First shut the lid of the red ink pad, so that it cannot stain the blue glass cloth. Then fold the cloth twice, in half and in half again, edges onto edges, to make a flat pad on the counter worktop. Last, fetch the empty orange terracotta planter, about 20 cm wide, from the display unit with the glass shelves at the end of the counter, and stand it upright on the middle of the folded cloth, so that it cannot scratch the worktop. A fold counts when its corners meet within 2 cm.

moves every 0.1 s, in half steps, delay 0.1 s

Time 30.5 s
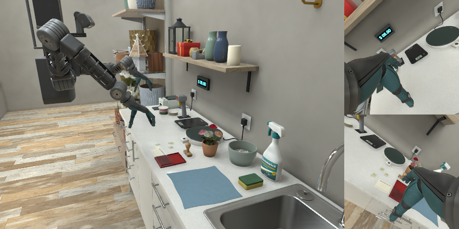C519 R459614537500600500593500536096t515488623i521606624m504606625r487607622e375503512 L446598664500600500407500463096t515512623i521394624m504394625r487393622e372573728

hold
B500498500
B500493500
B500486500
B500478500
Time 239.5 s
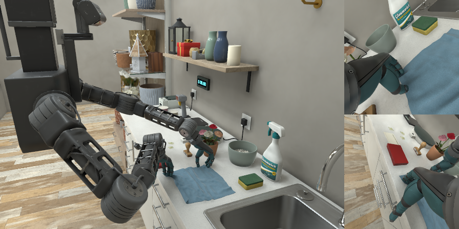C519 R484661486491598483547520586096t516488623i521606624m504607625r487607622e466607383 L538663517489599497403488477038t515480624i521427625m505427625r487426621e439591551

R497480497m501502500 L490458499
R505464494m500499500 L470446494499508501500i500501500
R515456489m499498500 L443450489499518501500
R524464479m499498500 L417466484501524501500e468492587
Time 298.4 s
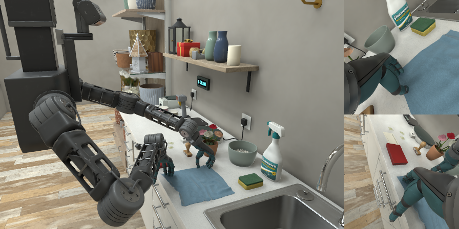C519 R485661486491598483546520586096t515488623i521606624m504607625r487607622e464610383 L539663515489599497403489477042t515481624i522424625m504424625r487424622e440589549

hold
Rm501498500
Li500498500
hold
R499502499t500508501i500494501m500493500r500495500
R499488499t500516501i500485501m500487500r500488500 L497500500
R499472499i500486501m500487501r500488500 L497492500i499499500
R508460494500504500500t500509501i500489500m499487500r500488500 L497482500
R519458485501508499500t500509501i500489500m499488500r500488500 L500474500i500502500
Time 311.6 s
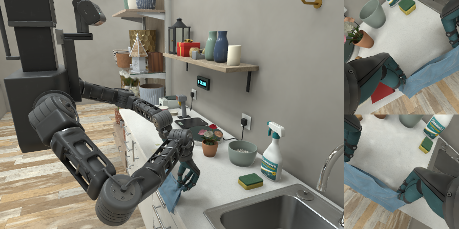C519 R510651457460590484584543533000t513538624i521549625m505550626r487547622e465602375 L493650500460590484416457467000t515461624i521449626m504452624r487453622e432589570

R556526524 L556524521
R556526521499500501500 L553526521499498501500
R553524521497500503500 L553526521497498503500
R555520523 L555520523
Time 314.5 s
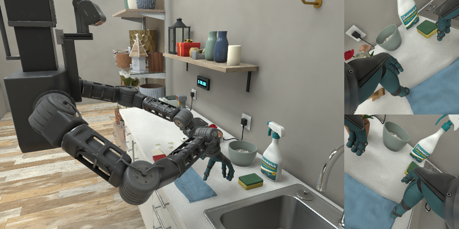C519 R546650472485599492589517543094t515492624i521599626m504604625r487602622e475603395 L528649515485599495407484466052t515487624i521419625m504420626r487419621e439583560

R476484511505462494500 L461476510504514487500
R478486510507464493500i500503499 L461478508504512487500
R474488511507464493500 L459480509504514487500
R471492511505464494500 L458482513504514490500e473484551
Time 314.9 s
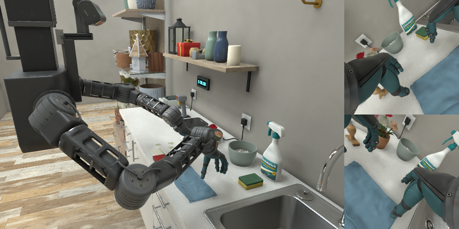C519 R541647474492600494575510566093t515492624i521598627m504602625r487602622e473602389 L520644517496600499403495475052t515487624i521419625m504420626r487419621e433581573

R471496511505464494500 L458484516502516491500
R474498511504464496500 L460486518501518493500
R475500510504462498500 L460490518501518496500
R476504511503462500500 L460490518500518497500
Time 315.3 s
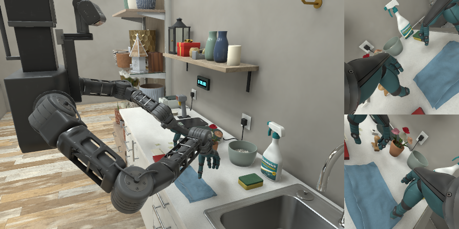C519 R535646477498600496554504584093t515492624i521598627m504602625r487602622e471602386 L511641521502600501401502487052t515487624i521419625m504420626r487419621e427579584

R476506511501462501500 L460492520500520497500
R472506513500462500500 L459492522500520497500
R471508511501462499500 L459492522500520497500
R471508511503464500500 L458492519500520497500
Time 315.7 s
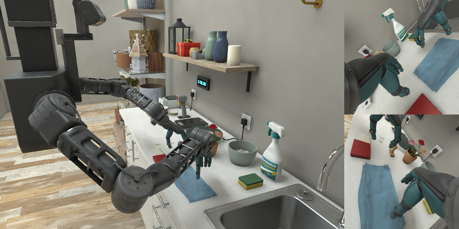C519 R530647480499600497529503596093t515492624i521598627m504602625r487602622e472602386 L503639525505600500400505501052t515487624i521419625m504420626r487419621e418578594

R471510511503464500500 L457494521500518497500
R471510511503462500500 L459494522500518497500
R471510511503462500500 L460494520500518497500e454484533
R475508510500468500500 L465494517500516497500
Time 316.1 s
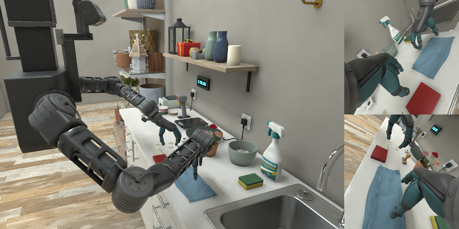C519 R524649482500600500501500600093t515492624i521598627m504602625r487602622e472603388 L494637530507600499401507516052t515487624i521419625m504420626r487419621e408576602

R482506508500476500500 L472494513500514497500
R490502505 L486496506
R497500500500496500500 L496498502
hold
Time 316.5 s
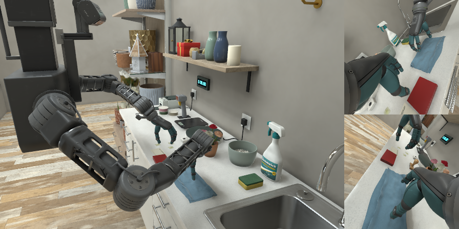C519 R520650484500600500487500599093t515492624i521598627m504602625r487602622e472604390 L489636532509600499403509523052t515487624i521419625m504420626r487419621e402574606

hold
hold
Ri499504499m500493500r500499500
Rt500498500i498506498m500469493r500481499
Rt500497499i496507497m501448472r501451484
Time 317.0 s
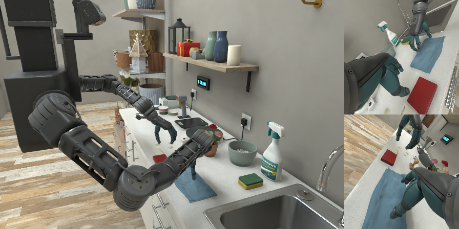C519 R520650484500600500487500599092t515492624i521598627m504600625r487601622e472604390 L489636532509600499403509523052t515487624i521419625m504420626r487419621e402574606

Rt500496499i495505498m502453455r502444459
Rm502474462r502462447
Rr502487462
Rm500498493
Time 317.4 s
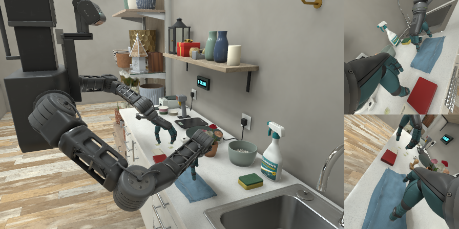C519 R520650484500600500487500599071t515488623i516604624m506545583r489542583e472604390 L489636532509600499403509523052t515487624i521419625m504420626r487419621e402574606

Rm500500495r500500496
Rt500505501i500495501
R499506501500494500500t500512501i500488501
R500512503500488500500t500514501i500487501
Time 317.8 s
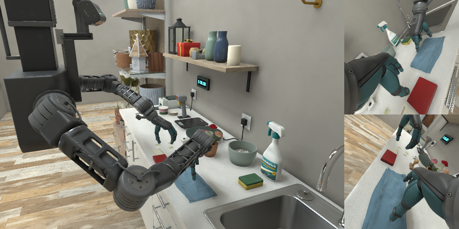C519 R520650484500600500487500599070t515489623i515604624m506543575r490540566e472604390 L489636532509600499403509523052t515487624i521419625m504420626r487419621e402574606

R499518504500484500500t500513500i500487500
R497518506500484500500t500512500i500487500
R497520503500484500500t500502500i500498500
R497520503500482500500t500511500i500491500m500500499r500500499
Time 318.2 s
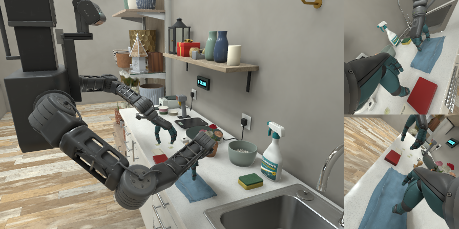C519 R520653484500600500477500597044t515506624i515586625m506543574r490540566e473605393 L489636532509600499403509523052t515487624i521419625m504420626r487419621e402574606

R499520504500482500500t500505500i500496500m501500500r501500500
R499518504500482500500t500504500i500496500
R499518504500484500500t500505500i500494500
R499518501500486500500t500515498i501484498m500500497r500500497
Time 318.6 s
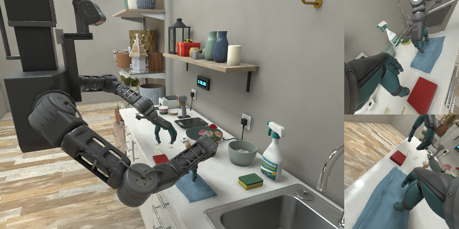C519 R520657485500600500464500593034t515513624i515580625m507543574r490540566e473606397 L489636532509600499403509523052t515487624i521419625m504420626r487419621e402574606

R500522500500492500500t499500500i500501500m499500500r499500500
R500526500t500496500
R499524501t500492501
R500516500
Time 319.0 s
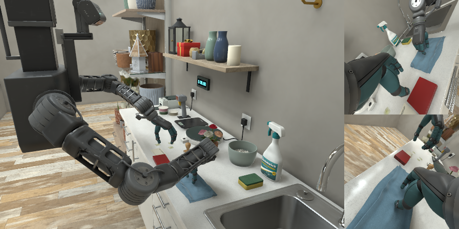C519 R520662485500600500458500591028t515517624i515577625m506543574r490540566e473607399 L489636532509600499403509523052t515487624i521419625m504420626r487419621e402574606

R500510500
R499510499i500501500
R499510499t499498500
hold
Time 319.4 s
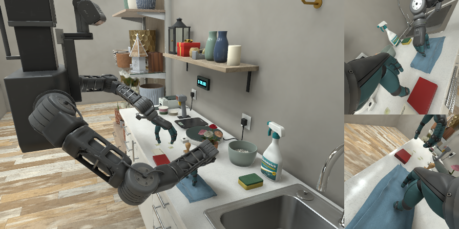C519 R520663486500600500458500591032t516514624i515580625m506543574r490540566e473607400 L489636532509600499403509523052t515487624i521419625m504420626r487419621e402574606

hold
Rt498498500
Rt498504500i500495500
hold
Rt499505500i500495500
R497508497i500495500
Rt499504500i500495500
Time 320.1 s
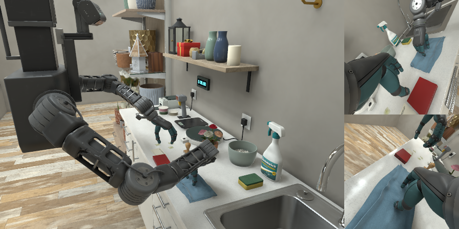C519 R520663486500600500458500591029t516516624i515576625m506543574r490540566e473607400 L489636532509600499403509523052t515487624i521419625m504420626r487419621e402574606

Rt499504500i500495500
Rt500499500i500495500
Rt500499500i500495500
Ri500494500
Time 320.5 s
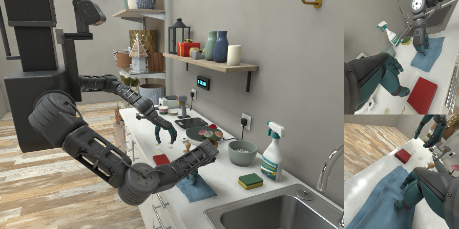C519 R520663485500600500458500591025t515517624i515572626m506543574r490540566e473607400 L489636532509600499403509523052t515487624i521419625m504420626r487419621e402574606

Ri500494500
Ri500494500
Ri500494500
R497510497i501493500
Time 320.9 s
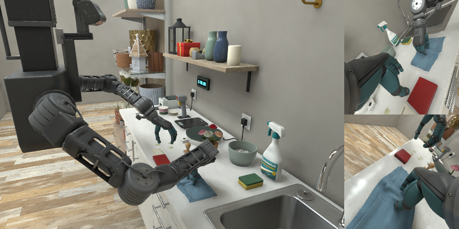C519 R520663486500600501458500591024t515516624i515567626m506543574r490540566e473607400 L489636532509600499403509523052t515487624i521419625m504420626r487419621e402574606

Ri501493499
Ri501492499
Ri501493500
R497508497
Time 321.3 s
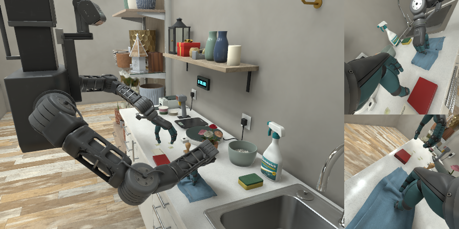C519 R520663486500600501458500591020t515516624i516560625m506543574r490540566e473608400 L489636532509600499403509523052t515487624i521419625m504420626r487419621e402574606

Ri500495500
Ri501493499
R498510496i501493499
Ri501494499
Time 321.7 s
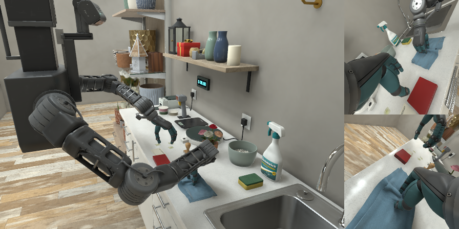C519 R520663486500600501458499591018t515516624i516554626m506543574r490540566e473608400 L489636532509600499403509523052t515487624i521419625m504420626r487419621e402574606

Ri501496499
Rt500509499i501495498m500500499r500500499
Rt501516498i502490496m500500497r500500497
Rt501522496i502485493
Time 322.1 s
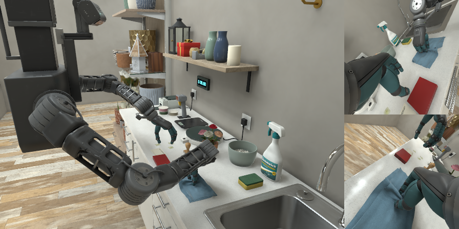C519 R520663486500600500458500591013t515517624i518547624m506543574r490540566e473607400 L489636532509600499403509523052t515487624i521419625m504420626r487419621e402574606

Rt501517497m501500497r500500497
Rt501513497m501500497r500500497
Rt501514497i501489495m500500497
Rt501516497i501488494m500500497r500500497
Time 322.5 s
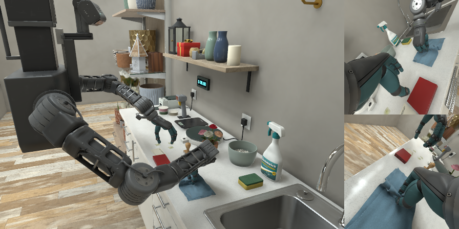C519 R520664485500600500458500591001t515527623i519543623m507544570r490540562e473607400 L489636532509600499403509523052t515487624i521419625m504420626r487419621e402574606

Rt502517496m500500497r500501497
Ri502488494m500500497
Rm500500497r500501497
Rt501517496m500500497r500501498
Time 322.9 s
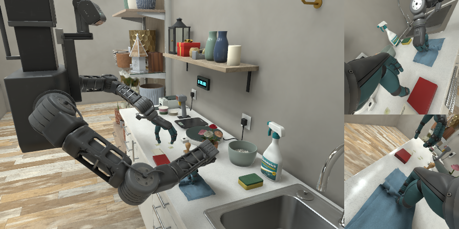C519 R520663485500600500458500591001t515527624i519543623m507544566r490541558e473607400 L489636532509600499403509523052t515487624i521419625m504420626r487419621e402574606

Rm500501498r500501498
Rr500501499
R496492499500502500500t502518495m500501499r500501499
R494468500496508499500
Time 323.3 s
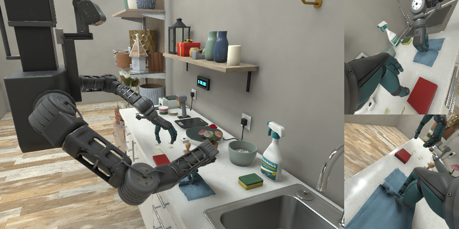C519 R520663485500600500458500591001t515528624i518543623m506544563r490542556e473607400 L489636532509600499403509523052t515487624i521419625m504420626r487419621e402574606

R497438500494514497500
R499416499493516496500
R496420496491522498500
R491436495493528499500
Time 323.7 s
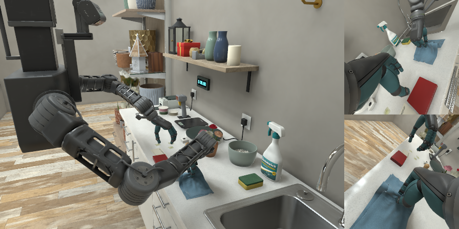C519 R519652485502600496466505594001t515528624i518543623m506545563r490543556e474604396 L489636532509600499403509523052t515487624i521419625m504420626r487419621e402574606

R487448494494530497500
R487452494494532497500t502517495
R487458491494532497500
R482462490494532497500
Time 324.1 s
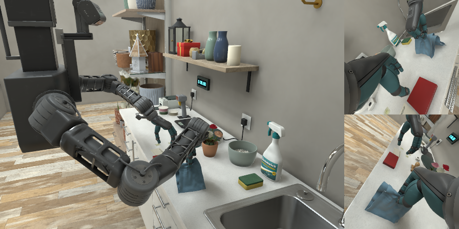C519 R517640484502599490487510599001t515528624i518543623m506545563r490543555e475600391 L489636532509600498403509523052t515487624i521419625m504420626r487419621e402574606

R478468488494532500500
R477474487494534500500
R478482488497534500500e496488478
R481488491497534500500e496490480
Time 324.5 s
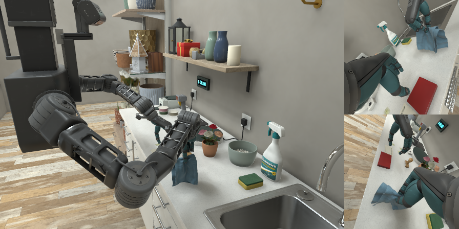C519 R513633481500599485511515598001t515528624i518543623m506545563r490543555e474598386 L489636532509600498403509523052t515487624i521419625m504420626r487419621e402574606

R481492491497532503500 L500500500
R481494491497532503500
R480496490496534502500
R480496490496534502500
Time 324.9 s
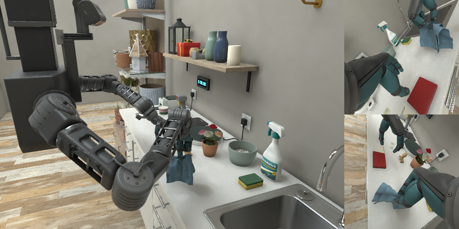C519 R508631479495599483535517592001t514528624i518543623m506545563r490543555e472596382 L489636532509600499403509523052t515487624i521419625m504420626r487419621e402574606

R477498490499532501500
R477500490499532501500
R475502488496534502500
R477500490496534502500
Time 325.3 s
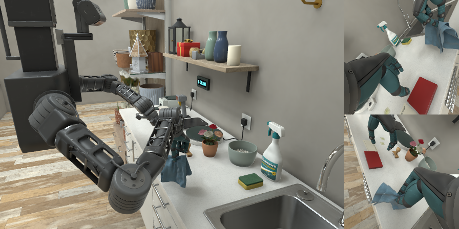C519 R503630477490598483556519581001t514528624i518543623m506545563r490543555e471597380 L489636532509600499403509523052t515487624i521419625m504420626r487419621e402574606

R477500490497532503500
R477500487497532503500
R477500487497534500500
R475500488497534500500
